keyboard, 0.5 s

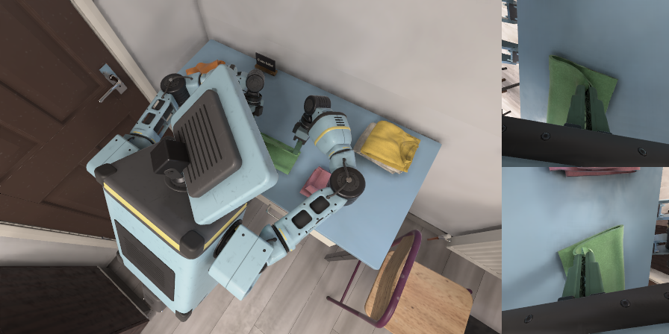R 95 887 435, -31 86 -41, -43 -51 -74, 3. L -101 885 555, -22 86 -46, 48 51 72, 4. Base. Camera 1746, -10 92 38, 99 10 0

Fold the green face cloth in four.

R> d2 f9 w3 k1 L> d2 f10 w3 k1 j1
